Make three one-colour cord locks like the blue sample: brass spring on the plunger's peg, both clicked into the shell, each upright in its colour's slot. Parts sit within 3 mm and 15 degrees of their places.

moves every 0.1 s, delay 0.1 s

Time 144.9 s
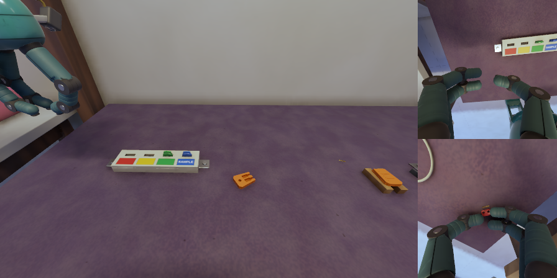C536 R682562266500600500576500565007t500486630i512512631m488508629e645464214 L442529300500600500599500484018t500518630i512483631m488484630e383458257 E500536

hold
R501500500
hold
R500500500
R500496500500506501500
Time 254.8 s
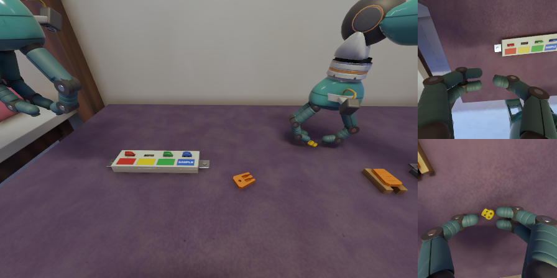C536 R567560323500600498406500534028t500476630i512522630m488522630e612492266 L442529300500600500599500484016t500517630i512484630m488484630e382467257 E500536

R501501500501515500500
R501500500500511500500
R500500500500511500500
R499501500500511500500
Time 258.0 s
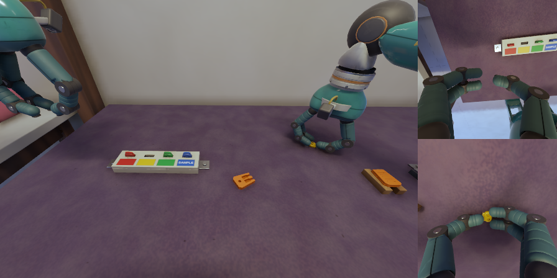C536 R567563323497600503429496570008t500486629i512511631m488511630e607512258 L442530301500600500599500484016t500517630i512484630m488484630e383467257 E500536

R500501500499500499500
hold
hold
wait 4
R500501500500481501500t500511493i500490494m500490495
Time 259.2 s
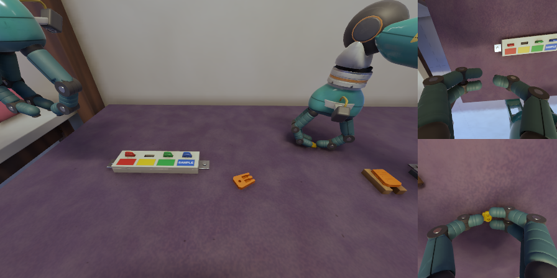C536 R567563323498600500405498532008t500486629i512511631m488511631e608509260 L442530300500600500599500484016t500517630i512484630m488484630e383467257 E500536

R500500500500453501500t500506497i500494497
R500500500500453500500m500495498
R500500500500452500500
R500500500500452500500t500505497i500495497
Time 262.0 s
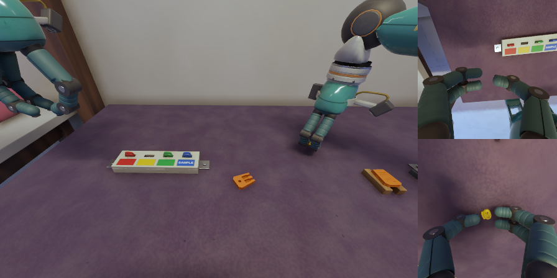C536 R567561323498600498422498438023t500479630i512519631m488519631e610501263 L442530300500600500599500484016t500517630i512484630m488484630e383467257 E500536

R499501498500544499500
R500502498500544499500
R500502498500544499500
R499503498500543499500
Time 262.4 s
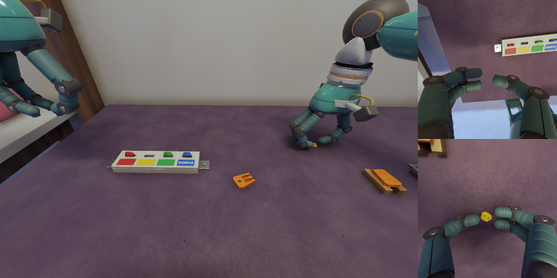C536 R566561322499600499400499499023t500479630i512519631m488519631e609506261 L442530300500600500599500484016t500517630i512484630m488484630e383467257 E500536

R499504499500530499500
R500506499500512499500
R500504500
hold
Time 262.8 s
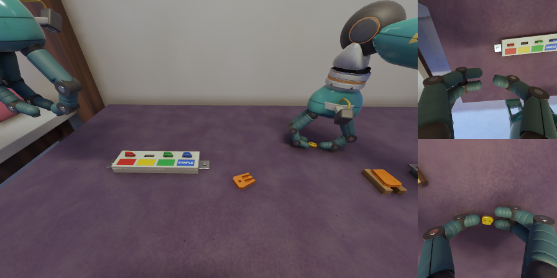C536 R566563322500600500406500533023t500480630i512519631m488519631e608509260 L442530300500600500599500484016t500517630i512484630m488484630e383467257 E500536

hold
Rt500506500i500495500m500495500
R501500500
Ri500495500m500495500
Rt500503500i500495500m500495500
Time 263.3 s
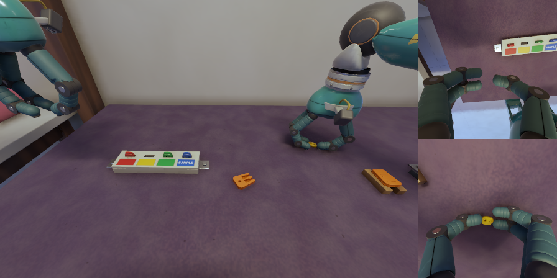C536 R566563322500600500405500532015t500484630i512516631m488516631e608509260 L442530300500600500599500484016t500517630i512484630m488484630e383467257 E500536

R500501500t500498500i500495500m500500499
Ri500495500
Ri500495500
R500500500i500495500
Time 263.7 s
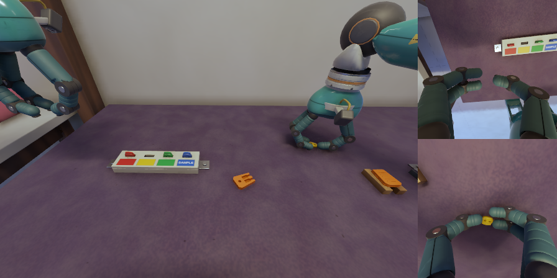C536 R566563322500600500405500532013t500483629i512510631m488516630e608509260 L442530300500600500599500484016t500517630i512484630m488484630e383467257 E500536

Ri500495500
Rt500502499i500500499m500499500
Rt500504498i500499498m500497499
R500501500t500505498
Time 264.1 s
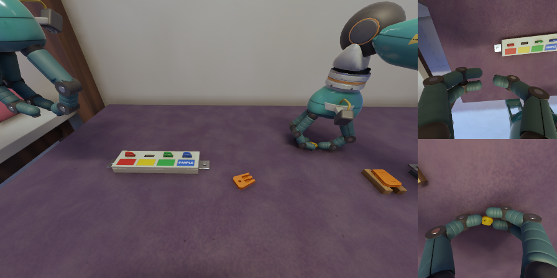C536 R566563322500600500405500532011t500483629i512506630m488516630e608509260 L442530300500600500599500484016t500517630i512484630m488484630e383467257 E500536

hold
Ri500499500
Rm500497499
Rt500502499
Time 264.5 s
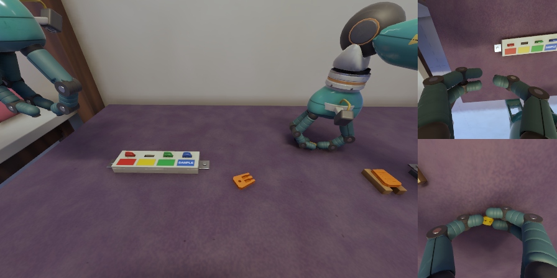C536 R566563322500600500405500532008t500485629i512506629m488515630e608509260 L442530300500600500599500484016t500517630i512484630m488484630e383467257 E500536

hold
R500500500 Lt500502500i500498500m500498500
R500498500
R500494500
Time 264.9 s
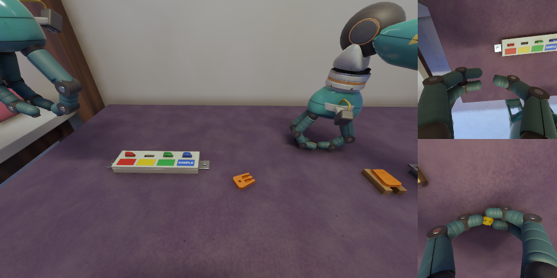C536 R566563322500600500405500532008t500485629i512505629m488515630e608509260 L442530300500600500599500484018t500518630i512483630m488483630e383467257 E500536

R499487500501498500500m500496499
R494481500502493499500
R485474499505484497500
R476470498508475495500m500497499
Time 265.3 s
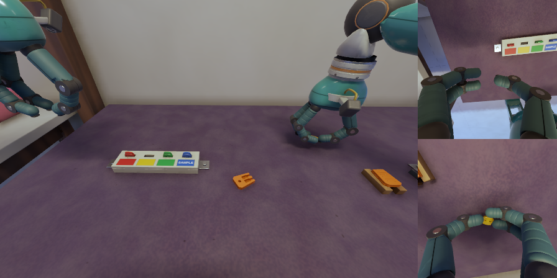C536 R564557322501600502403500525008t500485629i512505629m488515631e608507261 L442530300500600500599500484020t500519630i512482630m488482630e382467257 E500536

R470472497510467495500
R466477497512463496500
R464481497513461498500m500496498
R464484496513461500500 L504498501500500499500
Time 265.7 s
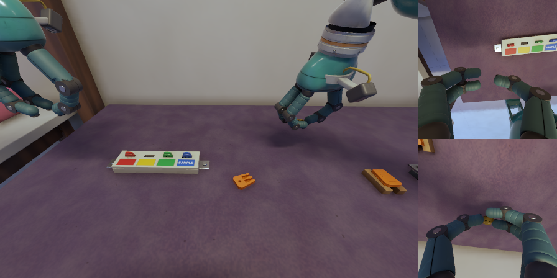C536 R551546321502598520403507476008t500485629i512505629m488515631e608502264 L442530300500600500599500484020t500519630i512482630m488482630e383467257 E500536

R465487497513461502500 L513493505500499497500
R465489497513461504500 L523489509500498492500
R464490498512462506500 L531487512500497486500
R463491498511462507500 L534487514499496482500
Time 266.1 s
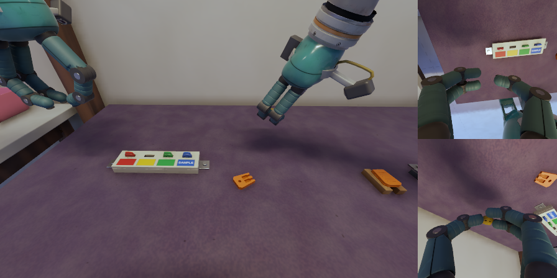C536 R535540319482592534431513429008t500485629i512505629m488515631e609500264 L449526303508600500599492486020t500519630i512482630m488482630e384468259 E500536

R462491498511461509500 L534489514499496479500
R461492498509461511500 L532492513499496479500
R459493499507461512500 L532495512498495479500
R457493500506462513500 L533498513498495479500
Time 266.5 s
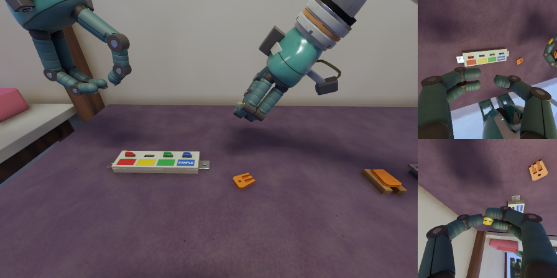C536 R518536318451583527478519404008t500485629i512505629m488515631e609501264 L465522309537593500592463492020t500519630i512482630m488482630e386472261 E500536

R455494500504464513500 L534501513498496478500
R457495499503470511500 L535505511498496479500
R465497499502480507500 L535510509498497483500
R477499499501489503500 L532513506498498487500
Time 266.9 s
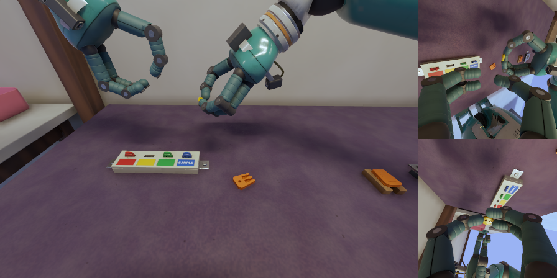C536 R499534317431572503521524405008t500485629i512505629m488515631e598504269 L480523315564577500577436499020t500519630i512482630m488482630e389482262 E500536

R490500499 L524513503499498493500
L514510501500499497500
L506505500
R500500500
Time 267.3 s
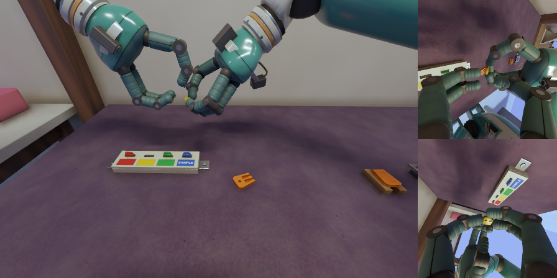C536 R494533317430571499527525407008t500485629i512505629m488515631e593504272 L489527316571571501571429501020t500519630i512482630m488482630e394489264 E500536

hold
Rt500502500
L500501500501499500500
L502504501502498500500
L504507501502498499500
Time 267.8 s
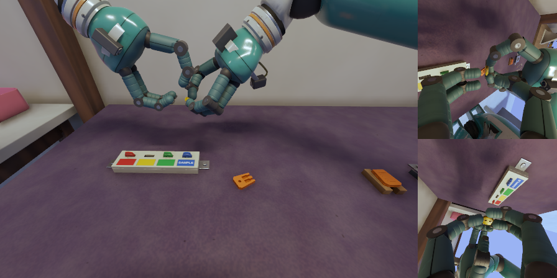C536 R494533317430571499526525407008t500485629i512505629m488515631e593504272 L489528316571571502571429501020t500519630i512482630m488482630e394490264 E500536

L508509500
L509510500500499500500
L508508501
L505505501
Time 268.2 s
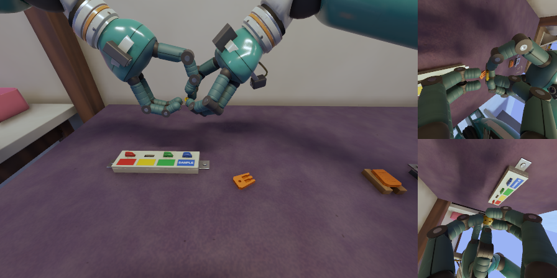C536 R494533317430571499526525407008t500485630i512505629m488515631e593504272 L492531316571570504570429501020t500519630i512482630m488482630e396492264 E500536

hold
hold
Lt500496500i500502500m500502500
L500500500t500494500i500505500m500505500
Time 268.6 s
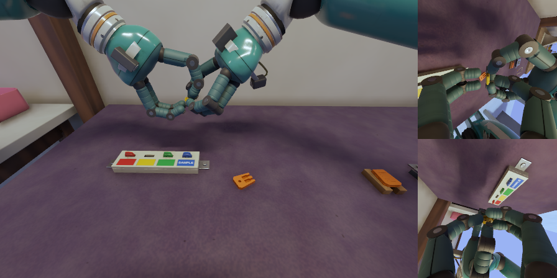C536 R494533317430571499526525407008t500485630i512505629m488515631e593504272 L493532317571570504570429501020t500519630i512482630m488482630e397493265 E500536

hold
Lt500496500i500505500m500505500
Lt500497500i500505500m500505500
Lt500497500i500505500m500505500
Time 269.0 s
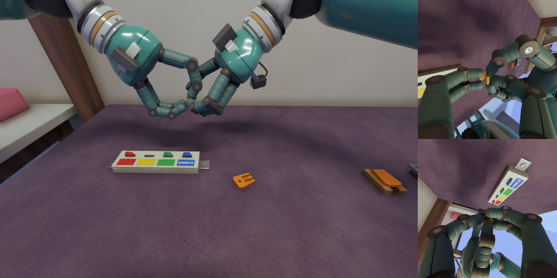C536 R494533317430571499526525407008t500485630i512505629m488515630e593504272 L493532317571570504570429501010t500514630i512487631m488487630e397493265 E500536

Lt500497500i500505500m500505500
Lt500496499i500505500m500505500
Lt500501499i500500499m500505500
Lt500499498i500501499m500501499
